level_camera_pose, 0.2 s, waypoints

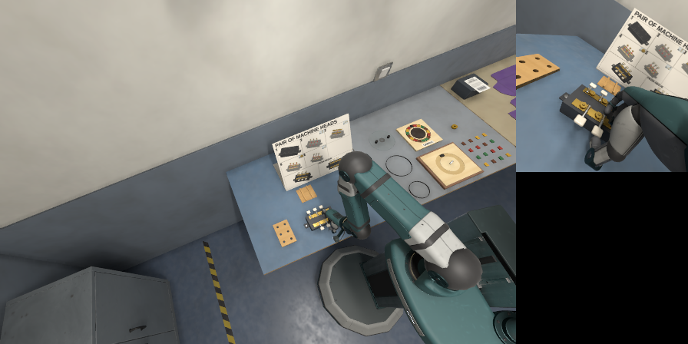R 186 1172 344, -20 98 -5, -36 -2 93, 32, tips 16 14 108, 16 80 109, 7 44 74. Base. Camera 1205, -12 87 49, 99 13 0
R546793336480598495464498593032t500500500i500500500m500500500 B500500500

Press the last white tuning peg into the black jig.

R546792336480598495464498593032m500500499
